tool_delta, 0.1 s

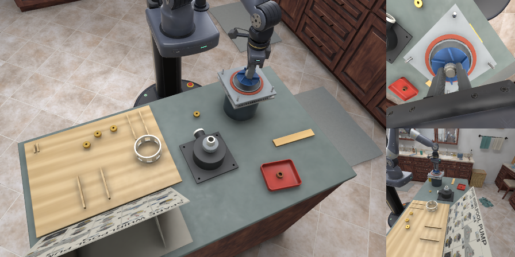R 224 722 722, -1 100 0, 8 0 100, 23. Base. Camera 1782, 3 83 55, 100 -3 0

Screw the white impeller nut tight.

R500500500500499501519 B500500500
